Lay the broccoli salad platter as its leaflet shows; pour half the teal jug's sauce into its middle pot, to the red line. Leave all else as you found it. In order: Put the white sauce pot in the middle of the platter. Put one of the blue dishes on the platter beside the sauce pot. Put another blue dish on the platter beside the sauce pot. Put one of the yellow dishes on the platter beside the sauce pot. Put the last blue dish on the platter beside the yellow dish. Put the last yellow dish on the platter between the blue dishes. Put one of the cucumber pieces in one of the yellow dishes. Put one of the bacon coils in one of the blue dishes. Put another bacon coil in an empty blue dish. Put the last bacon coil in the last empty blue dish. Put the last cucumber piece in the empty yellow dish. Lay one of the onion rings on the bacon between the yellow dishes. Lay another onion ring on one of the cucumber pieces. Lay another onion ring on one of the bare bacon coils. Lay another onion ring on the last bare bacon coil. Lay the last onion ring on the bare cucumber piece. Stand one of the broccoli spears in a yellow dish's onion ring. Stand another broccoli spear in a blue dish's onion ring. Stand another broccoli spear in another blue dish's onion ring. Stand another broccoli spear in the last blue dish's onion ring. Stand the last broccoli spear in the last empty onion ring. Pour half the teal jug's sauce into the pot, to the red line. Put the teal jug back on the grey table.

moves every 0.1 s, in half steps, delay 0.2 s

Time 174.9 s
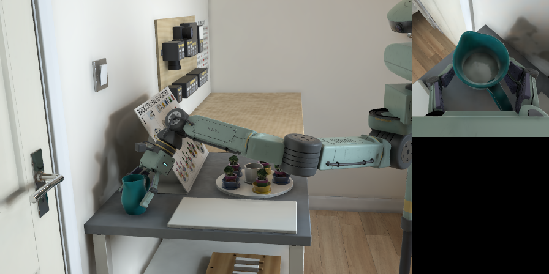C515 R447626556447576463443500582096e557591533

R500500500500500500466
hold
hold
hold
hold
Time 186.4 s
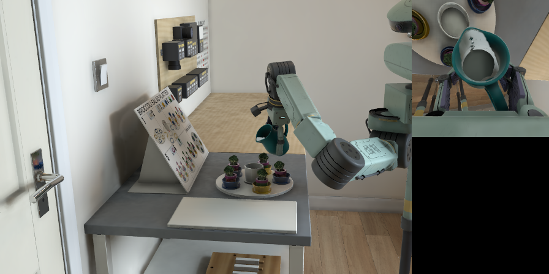C515 R553604610500594535489465593073e575590513

hold
hold
hold
hold
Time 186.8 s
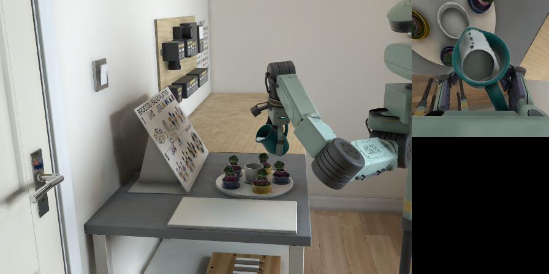C515 R553604610500594535489465593073e575590513

hold
hold
hold
hold
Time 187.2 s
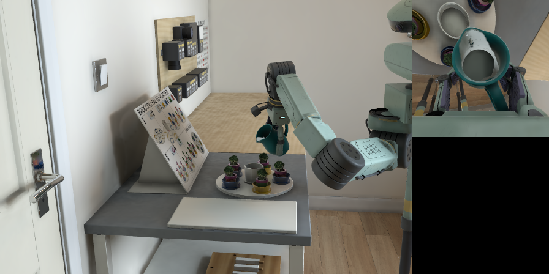C515 R553604610500594535489465593073e575590513

hold
hold
hold
hold
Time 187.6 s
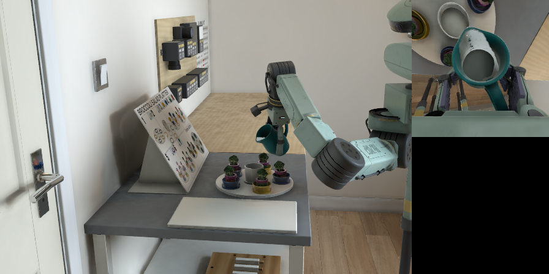C515 R553604610500594535489465593073e575590513

hold
hold
hold
hold
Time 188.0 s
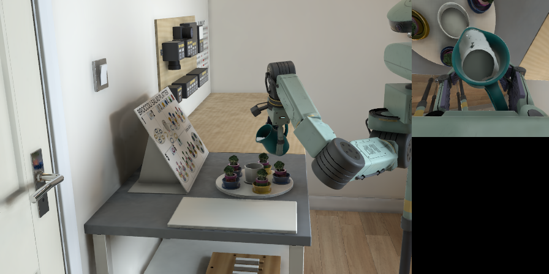C515 R553604610500594535489465593073e575590513

hold
hold
hold
hold
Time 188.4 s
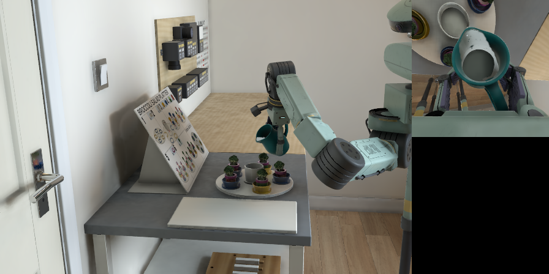C515 R553604610500594535489465593073e575590513

hold
hold
hold
hold
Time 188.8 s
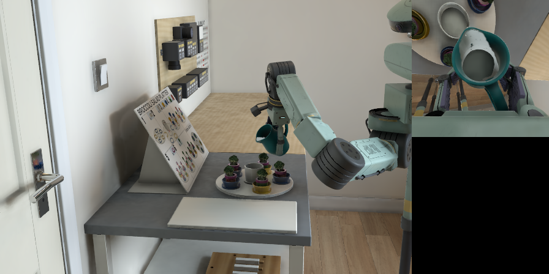C515 R553604610500594535489465593073e575590513

hold
hold
hold
hold
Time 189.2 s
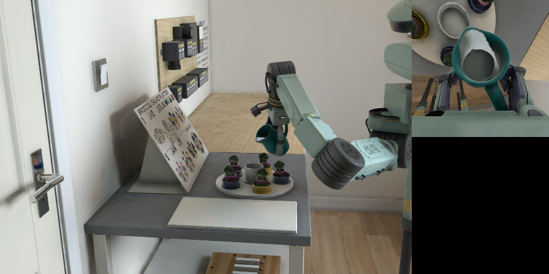C515 R553604610500594535489465593073e575590513

hold
hold
hold
hold
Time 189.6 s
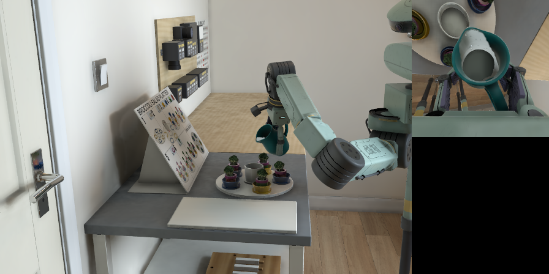C515 R553604610500594535489465593073e575590513

hold
hold
hold
hold
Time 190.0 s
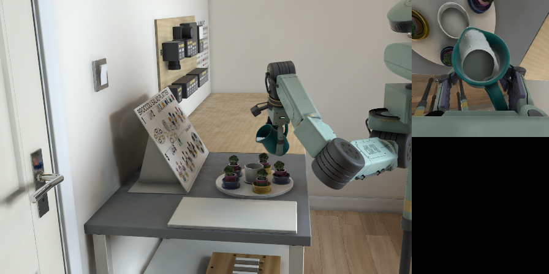C515 R553604610500594535489465593073e575590513

hold
hold
hold
hold
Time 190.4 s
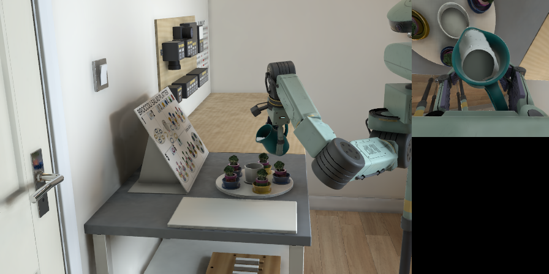C515 R553604610500594535489465593073e575590513

hold
hold
hold
hold
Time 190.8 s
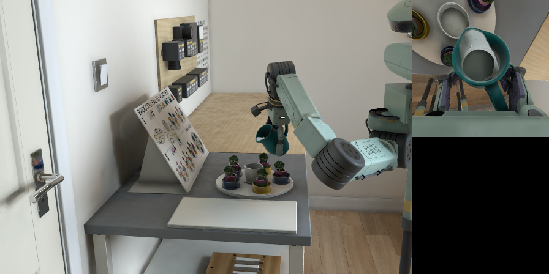C515 R553604610500594535489465593073e575590513

R502490500499500502500
R502482500496500507500
R502480500492500518500
R500484498487500530500
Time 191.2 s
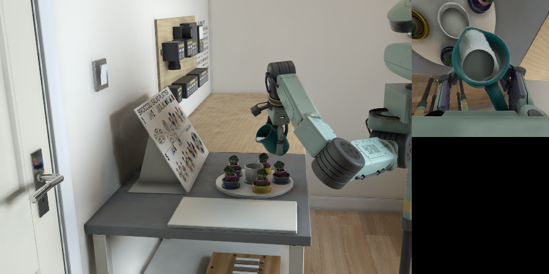C515 R553603610499594534489466593073e575588513

R492486494480500538500
R476486485479498540500
R442490464483492533500
R411496445489484521500
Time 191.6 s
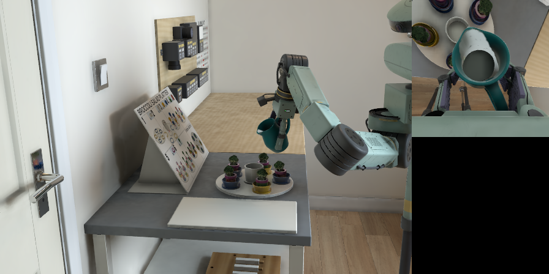C515 R551600609473594520496478597074e578578514

R396502436493480512500
R394502437492482510500e509512487
R394502435493482512500e504512493
R394502435493482512500
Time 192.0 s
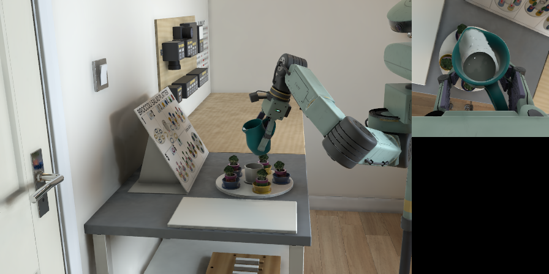C515 R533600598461592510488484598074e581578511

R394502435493482512500
R394504435491482513500
R394504437490482511500
R393502437490480511500
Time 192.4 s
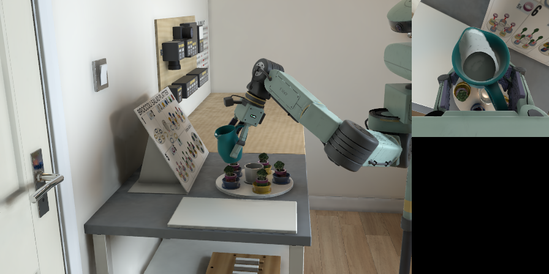C515 R508601582453588498475489596074e581579511

R393502439489478513500
R391504440487476513500
R390506442488478511500
R391506448490482511500
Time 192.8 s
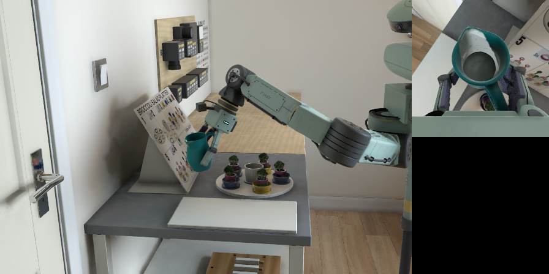C515 R487602570449584484462494592074e576577516

R388508455492486508500
R386512463492488508500
R393532480492488508500
R406552494492486508500
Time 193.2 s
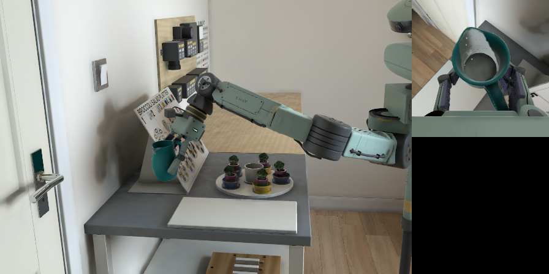C515 R460604557447580471449498586074e565577526

R440568500493490506500
R478572503
R496562501500498502500
R500544502
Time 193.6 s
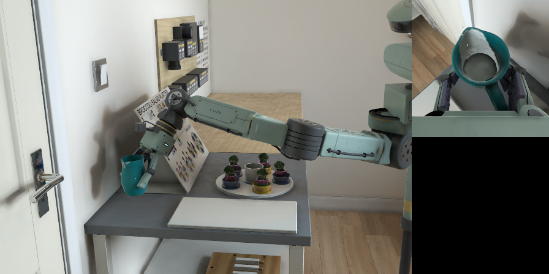C515 R447615556447577463443501582074e557584535

R500532502
R500524502
R500512502
hold
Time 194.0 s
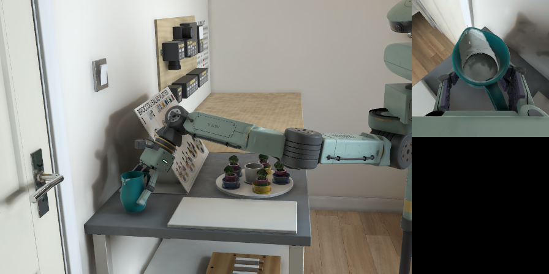C515 R447625556447577463443500582074e557587534

hold
hold
R502502500500500500522
R501500498
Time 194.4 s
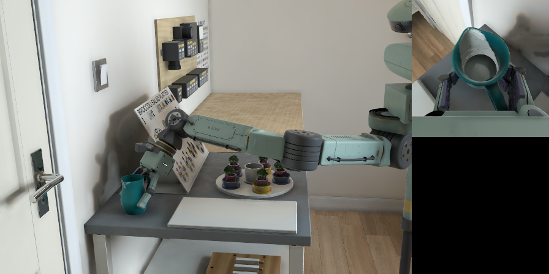C515 R447626556447576463443500582073e557588534

R502486500
R502462501500500498540
R505430503500500500534
R505404503
